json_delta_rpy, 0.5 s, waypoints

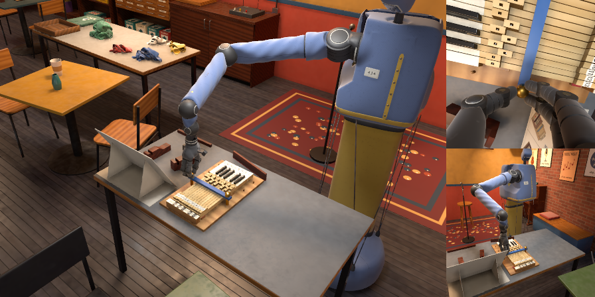R 633 -753 96, 0 0 -100, 100 -6 0, 13, tips 0 -18 176, 15 17 177, -15 18 178. Base. Camera 1999 87 1293, -75 -37 -55, -45 89 2

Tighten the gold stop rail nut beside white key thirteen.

{"arm": {"position": {"x": 1.4, "y": 1.9, "z": 0.3}, "rotation": {"roll": -0.1, "pitch": 0.2, "yaw": -53.4}, "grip": 0.00, "thumb": {"thumb_x": 0.0, "thumb_y": 26.3, "thumb_z": -12.7}, "index": {"index_x": 0.0, "index_y": -15.5, "index_z": -6.0}, "middle": {"middle_x": 0.0, "middle_y": -24.7, "middle_z": -10.6}}, "base": {"forward": 0.0, "left": -0.1, "turn_left": 0.0}}
